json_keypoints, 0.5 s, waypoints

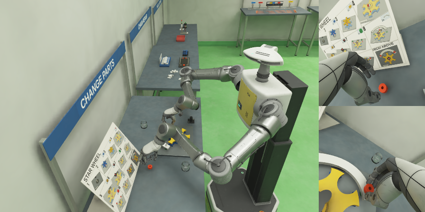R 574 -160 59, 0 0 -100, 92 -40 1, 17, tips 16 33 133, 27 66 135, 8 66 135, -11 46 60. L 727 169 74, 0 0 -100, -97 -25 0, 46, tips 13 -20 134, 26 -81 135, 7 -82 136, -11 -44 71. Base. Camera 697 1083 1070, -4 -83 -56, -100 8 -5
{"right": {"points": [573.8, -159.4, 178.5, 557.2, -152.4, 58.4, 591.5, -167.3, 58.6], "thumb": [15.7, 32.6, 133.0], "index": [26.7, 66.4, 135.0], "middle": [7.8, 65.9, 135.1], "ring": [-11.0, 46.2, 60.2]}, "left": {"points": [727.1, 168.9, 194.3, 695.3, 161.1, 74.3, 758.8, 177.7, 74.3], "thumb": [13.5, -19.6, 134.3], "index": [25.7, -81.4, 135.3], "middle": [6.9, -81.6, 135.7], "ring": [-10.7, -43.8, 71.4]}, "base": [0.0, 0.0, 0.000]}

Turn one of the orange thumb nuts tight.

{"right": {"points": [573.7, -157.7, 178.2, 566.0, -149.1, 58.2, 581.2, -165.4, 58.1], "thumb": [19.7, 67.6, 117.0], "index": [22.6, 46.7, 126.8], "middle": [5.8, 46.3, 125.4], "ring": [-11.0, 45.9, 60.3]}, "left": {"points": [727.5, 169.1, 194.0, 695.7, 161.4, 74.0, 759.0, 177.9, 74.1], "thumb": [13.9, -19.6, 134.4], "index": [25.7, -82.0, 135.7], "middle": [6.9, -81.8, 135.7], "ring": [-10.7, -43.9, 71.4]}, "base": [-0.1, 0.1, 0.000]}
